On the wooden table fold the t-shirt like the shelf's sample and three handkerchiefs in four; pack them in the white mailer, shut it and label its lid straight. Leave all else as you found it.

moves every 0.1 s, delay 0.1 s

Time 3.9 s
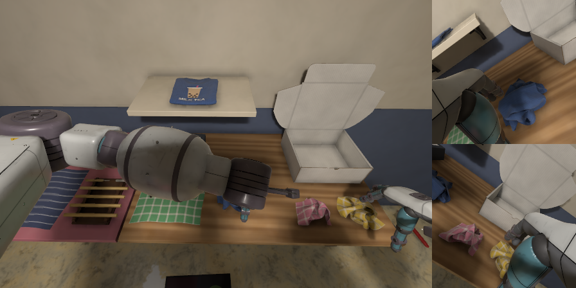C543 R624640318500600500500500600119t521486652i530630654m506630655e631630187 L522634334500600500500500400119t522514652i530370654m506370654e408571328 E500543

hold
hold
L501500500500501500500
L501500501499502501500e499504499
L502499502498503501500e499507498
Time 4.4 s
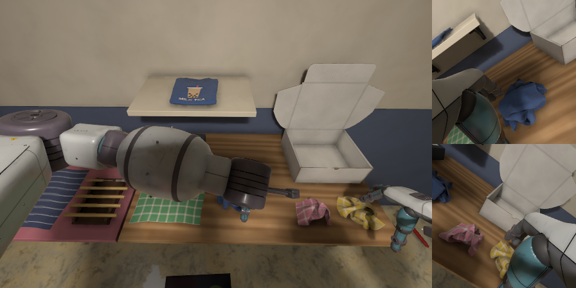C543 R624640318500600500500500600119t521486652i530630654m506630655e631630187 L522634334500600500500500400119t522514652i530370654m506370654e408571328 E500543

L502499502498504501500e498509497
L503498502498505501500e498509497
L503497502497506502500e498511496
L503497503497507502500e498513495
L502497504497508502500e497515494
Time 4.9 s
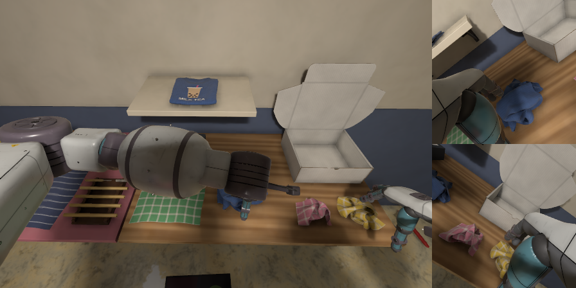C543 R624640318500600500500500600119t521486652i530630654m506630655e631630187 L523633335496600495491495401119t522514652i530370654m506370654e407577326 E500543

L501497505496509502500e497517493
L501496506496510502500e496519492
L500496508496511502500e496519491
L499496509496512502500e496521489
L497495510496513502500e496522488
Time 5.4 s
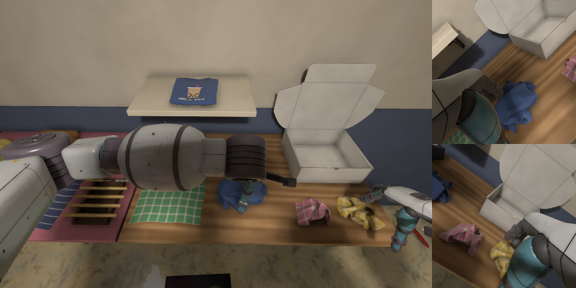C543 R624640318500600500500500600119t521486652i530630654m506630655e631630187 L524631338491599489473487405119t522514652i530370654m506370654e405586322 E500543

L496496511496513501500e495523487
L493497513497514501500e494524486
L490496514497515501500e494524485
L487497516497515500500e494525484
L485498517498515499500e493525482
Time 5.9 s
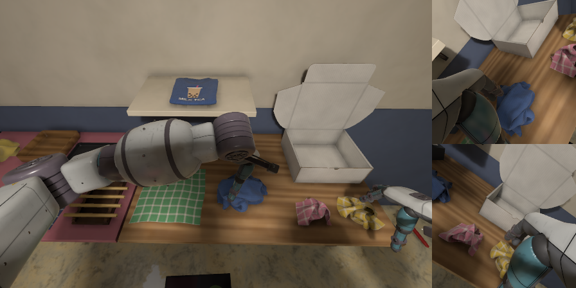C543 R624640318500600500500500600119t521486652i530630654m506630655e631630187 L520628344485598485450480416119t522514652i530370654m506370654e403599315 E500543

L482499518499516499500e493525481
L479499519500516499500e493524480
L476502520500516499500e493524479
L473504520501516499500e493524478
L470505521502516498500e493523477
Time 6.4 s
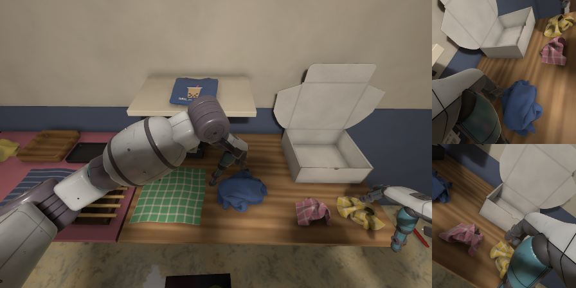C543 R624640318500600500500500600119t521486652i530630654m506630655e631630187 L510628354484598488428480434119t522514652i530370654m506370654e399611304 E500543

L466507521502516498500e492523476
L463508521503515498500e492521476
L462510520505514498500e492520475
L461511519506514497500e492519474
L459512517506514498500e492518474
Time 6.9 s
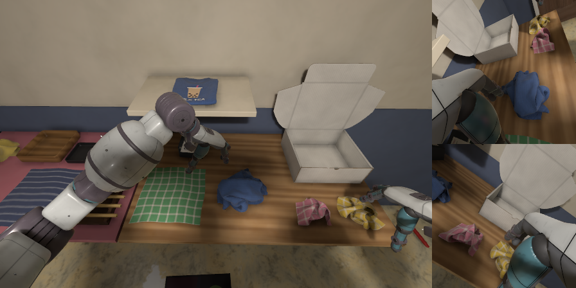C543 R624640318500600500500500600119t521486652i530630654m506630655e631630187 L492632366487599498411488456119t522514652i530370654m506370654e395622291 E500543

L457514516506513498500e493517475
L455514515507512498500e493515475
L455515513508511499500e492514475
L455515511508510499500e492512475
L456516509508509499500e493512476
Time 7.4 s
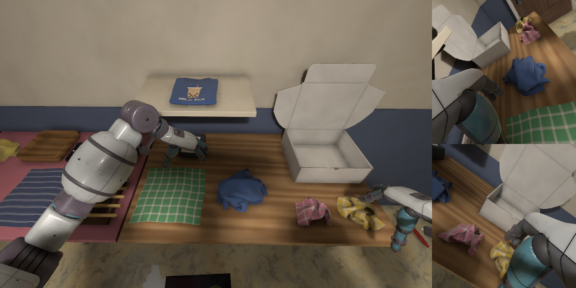C543 R624640318500600500500500600119t521486652i530630654m506630655e631630187 L469639374493599513403496476119t522514652i530370654m506370654e391630278 E500543

L457514508508508499500e494510477
L458515506508507500500e494509478
L459513505508507501500e494508479
L461513503508506501500e494507480
L463512502507505501500e495506481
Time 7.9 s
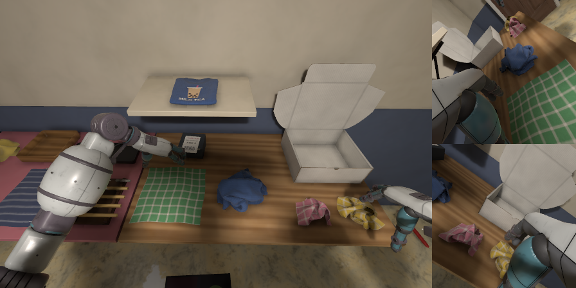C543 R624640318500600500500500600119t521486652i530630654m506630655e631630187 L447647379498596528401501490119t522514652i530370654m506370654e387635266 E500543

L466511501507504501500e495505483
L470510500506504501500e495504485
L473509500505503501500e496504487
L477506500505503501500e497502489
L481506499504502501500e498502490
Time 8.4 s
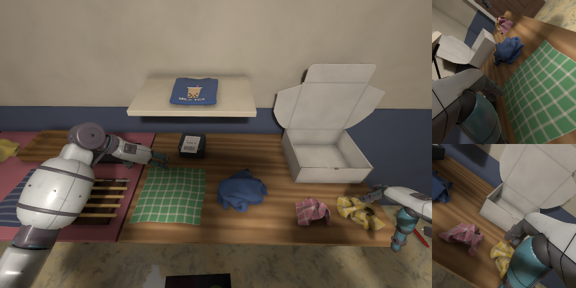C543 R624640318500600500500500600119t521486652i530630654m506630655e631630187 L432651379500592538400501496119t522514652i530370654m506370654e386637259 E500543

L485505499503502502500e498502492
L489504499502501501500e498501495
L493502499502501501500e499501496
L496501500
L499501500500500500500
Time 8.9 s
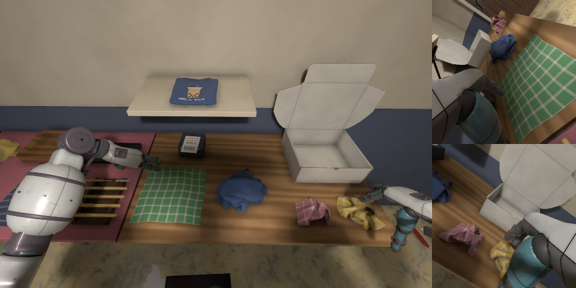C543 R624640318500600500500500600119t521486652i530630654m506630655e631630187 L425653379500590544400500500119t522514652i530370654m506370654e385638255 E500543

hold
hold
hold
Li499500500m500510500
Li496500500m500536493
Li493500499m501564468
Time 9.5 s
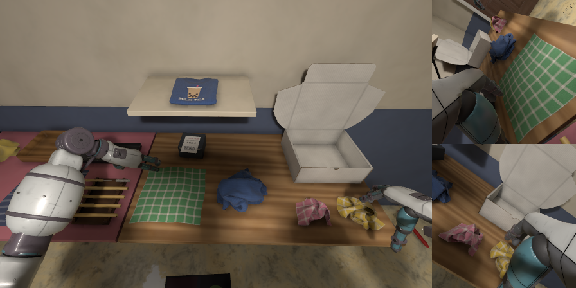C543 R624640318500600500500500600119t521486652i530630654m506630655e631630187 L425654379500590543400500500117t522514652i529370654m506382654e385638256 E500543

Li493500499m502561447
Lm503539448
Lm502514468
hold
Lm500501496
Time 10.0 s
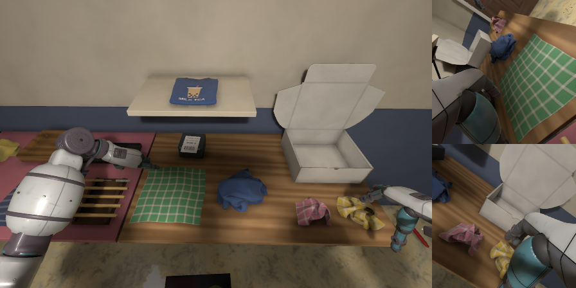C543 R624640318500600500500500600119t521486652i530630654m506630655e631630187 L424654379500590543400500500085t522514652i522371653m509446594e385638256 E500543

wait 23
Rm500499500
Ri498500500m500485501
Ri495500500m500447484
Ri493500499m502429455
Ri494500499m503443445
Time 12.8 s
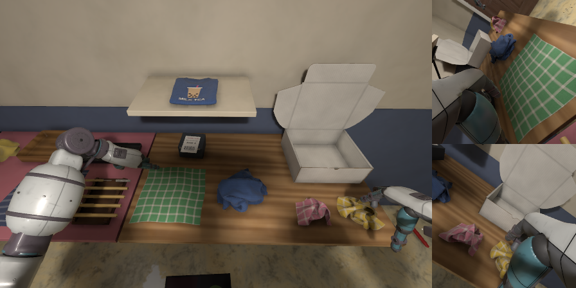C543 R624640318500600500500500600098t521486652i525629653m506579640e631630187 L424654379500590543400500500085t522514652i522371653m508446593e385638256 E500543

Rm502475458
hold
Rm500498492
Rm501500494
hold
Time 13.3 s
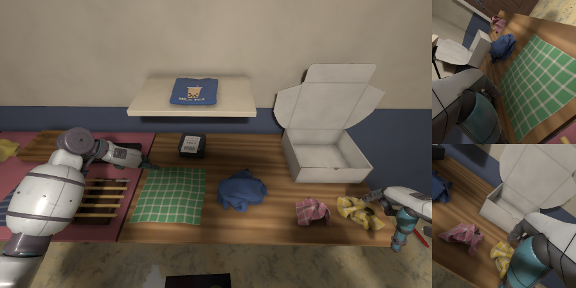C543 R624640318500600500500500600085t521486652i522629653m508554595e631630187 L424654379500590543400500500085t522514652i522371653m508446593e385638256 E500543

hold
hold
R490500504501497500500t500503501i499489502 Lt500497501i500510502
R479501508502493499500t500507501i499486502 L501500501t500493501i500514502
R466501514503488498500t500510501i500484501 L501501501t500490501i500516501
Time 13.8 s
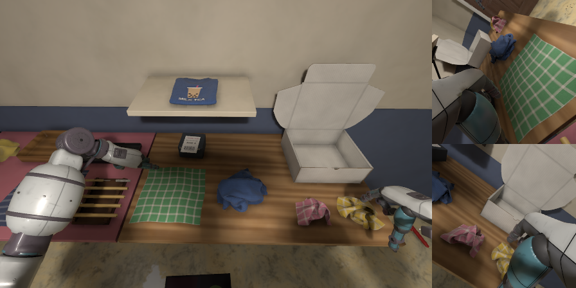C543 R620640319501600502495498600078t522489653i521620654m509555593e631630189 L425654379500590543400500500078t522511653i522379654m508446593e385638256 E500543

R457501518504485498500t500511500i500488500 L501502502t500489500i500513500
R453501519505484498500t500510500i500489500 L501502502t500490500i500511500
R452501519505484498500t500510500i500489500 L502501502t500490500i500510500
R452501519505483498500t500511500i500489500e502505525 L502501501t500489500i500511500
R452501519505483498500t500512500i500489500e500506528 L501501501t500489500i500511500
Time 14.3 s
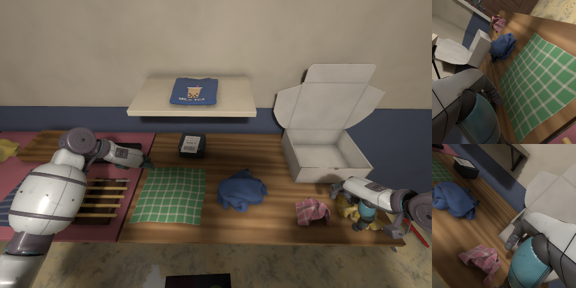C543 R596641329504599510467492594053t522505653i522602654m509555593e634631200 L425654380500590543400500500053t522495653i522398654m508446593e385638256 E500543

R452502519505483499500t500512500i500489500e500505529 L501502501t500488500i500511500
R452501519505483499500t500511500i500495500e499505531 L501501502t500488500i500505500
R453502519504484498500t500511500i501496500e497506533 L502502501t500489500i500504500
R452501520505484498500t500510500i501496500e495506535 L502501502t500490500i500504500
R452501520505483499500t500501500e493506536 L501501502t500499500
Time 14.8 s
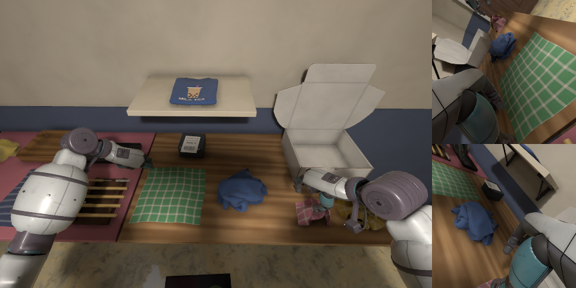C543 R571641340505598519441487580031t522522653i522592654m509555593e633634217 L426655381500590544400500500031t522478653i522408654m508446593e386638257 E500543

R452502519504483499500t501511499i502485498m500500497e490508537 L501502502t501489499i502515498m500500497
R453502519504483499500t499500500i500499500m499500500e487508538 L501501502t499500500i500501500m500499500
R453501520505483498500t500503500 L502502502t500497500m500500501
R453503520505484498500m500500502 L502503502m500500502
R453504521505484498500 L502503503
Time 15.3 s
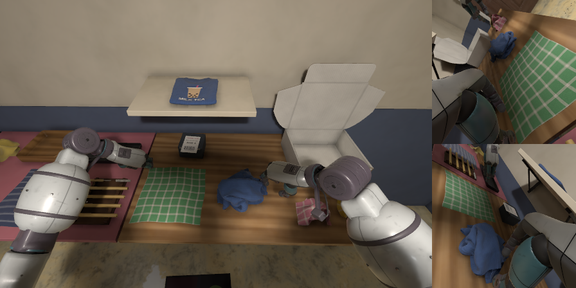C543 R547642350502596528420485558025t521526653i523588654m508555593e626637237 L427656382500590543400500500025t522474653i522411654m508446593e387638258 E500543

R454506522504485498500 L502503504
R454508523503487497500e473508539 L502503505
R455510524503488496500e470508538 L502504505
R455511524504487496500e470505537 L502505505
R456511524504487496500 L502505505
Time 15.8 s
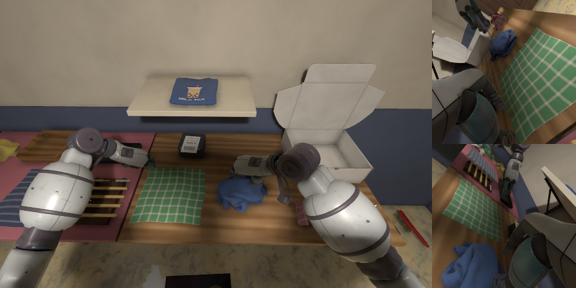C543 R523647362501594534407489536025t521526653i523589654m509555593e613640257 L428658384500590543400500500025t522474653i522411654m508446593e388639259 E500543

R456511524504488496500 L502505506
R456511524504488496500 L502505506
R456511524503488496500 L502506507
R457511524503488496500 L502507508
R458512524504488496500 L503508508
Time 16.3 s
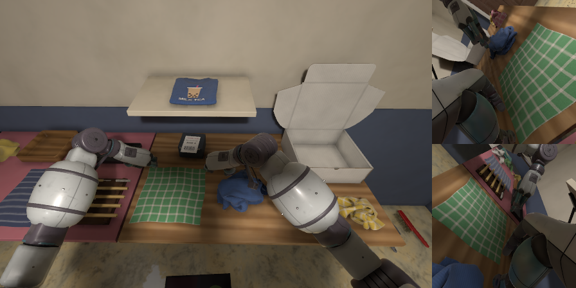C543 R500653376501592539401495514025t521526653i523589654m509555593e598639276 L429661388500590543400500500025t522474653i522411654m508446593e390639262 E500543

R461515525504488496500e468495528 L503509509
R465518526503490496500 L503511510
R472525527502494498500 L503513512
R479530528 L504514513
R486529523 L503512511
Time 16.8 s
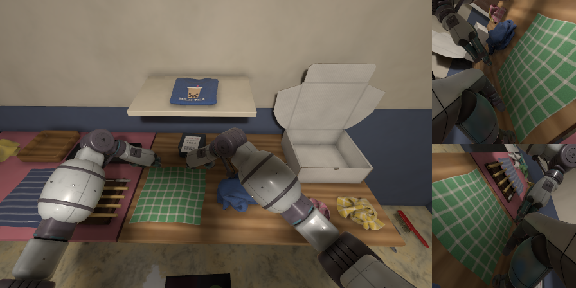C543 R483664390500590543400501499025t521526653i523589654m509555593e582637289 L431667394500590543400500500025t522474653i522411654m508446593e394639266 E500543

R492521518 L502508508
R497512509 L501505503
hold
hold
hold
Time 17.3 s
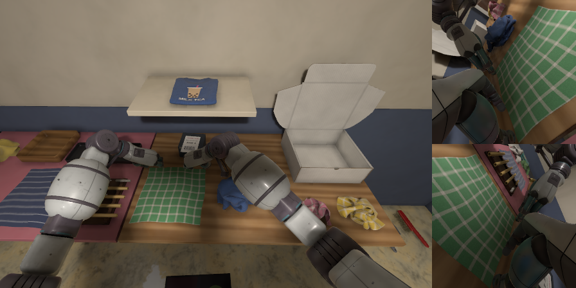C543 R481670394500590544400500500025t521526653i523589654m509555593e578637290 L432670396500590543400500500025t522474653i522411654m508446593e395639268 E500543

R500506501 L501506501
R500511501 L501511502
R500514501 L502515502
R500511501 L502512501500499500500
R500507500 L502508500
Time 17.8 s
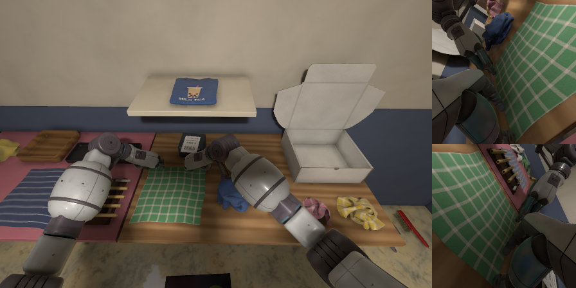C543 R481675395500590544400500500025t521526653i523589654m509555593e578638289 L432675396500590543400500499025t522474653i522411654m508446593e396640267 E500543

R500503500
hold
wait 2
R500501500 L500501501
R500502501 L500502501
R500503501 L500503501
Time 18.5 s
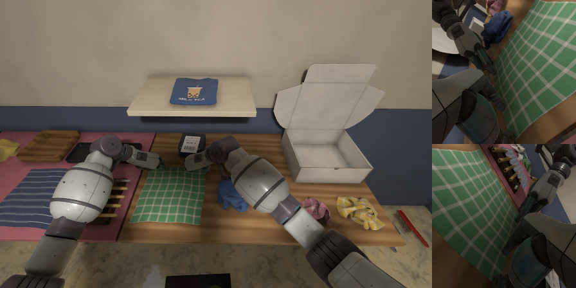C543 R481676395500590544400500500025t521526653i523589654m509555593e577638289 L432676397500590543400500499025t522474653i522411654m508446593e396640267 E500543

R500503501 L500503501
R500503501i499501500 L500502501
L500502502
L500503502
R500503501 L500503502
